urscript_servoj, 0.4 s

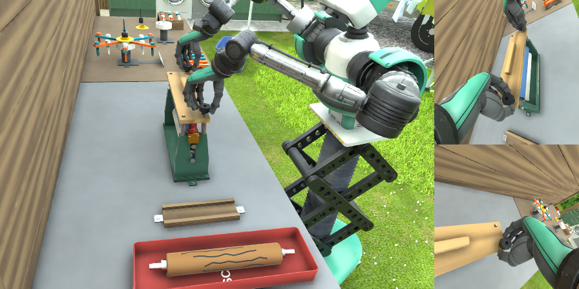R joints 136 29 -117 96 86 -89 102, 558 -143 241, -1 0 -100, 73 -68 -1, 32, tips 16 23 124, 21 71 126, 3 70 126, -13 65 121, -28 67 109. L joints 114 53 -90 93 108 -65 -15, 555 155 243, 0 1 -100, -57 82 1, 30, tips 15 -25 124, 22 -69 125, 4 -71 126, -13 -65 122, -28 -67 110. Torso joints 223. Base. Camera 741 958 664, -23 -80 -55, -97 22 8
servoj([2.3786, 0.5067, -2.0507, 1.6756, 1.5004, -1.5484, 1.7876]) # right
rq_move(169) # right
set_thumb([0.016, 0.023, 0.124]) # right
set_index([0.021, 0.071, 0.126]) # right
set_middle([0.003, 0.070, 0.126]) # right
set_ring([-0.013, 0.065, 0.121]) # right
set_little([-0.028, 0.067, 0.109]) # right
servoj([1.9826, 0.9208, -1.5795, 1.6217, 1.8920, -1.1422, -0.2654]) # left
rq_move(175) # left
set_thumb([0.015, -0.025, 0.124]) # left
set_index([0.022, -0.069, 0.125]) # left
set_middle([0.004, -0.071, 0.126]) # left
set_ring([-0.013, -0.065, 0.122]) # left
set_little([-0.028, -0.067, 0.110]) # left
set_torso([0.223])
set_base([0.000, 0.000, 0.0000])

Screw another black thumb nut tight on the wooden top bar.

servoj([2.3399, 0.8163, -1.9750, 1.8415, 1.4804, -1.1226, 0.9518]) # right
rq_move(163) # right
set_thumb([0.015, 0.022, 0.124]) # right
set_index([0.021, 0.072, 0.125]) # right
set_middle([0.004, 0.071, 0.126]) # right
set_ring([-0.013, 0.071, 0.121]) # right
set_little([-0.028, 0.074, 0.109]) # right
servoj([2.1676, 0.8770, -1.7654, 1.8483, 1.3817, -1.2266, 0.9270]) # left
rq_move(167) # left
set_thumb([0.015, -0.023, 0.124]) # left
set_index([0.021, -0.071, 0.125]) # left
set_middle([0.004, -0.072, 0.125]) # left
set_ring([-0.013, -0.072, 0.122]) # left
set_little([-0.028, -0.074, 0.110]) # left
set_base([0.000, 0.000, 0.0006])
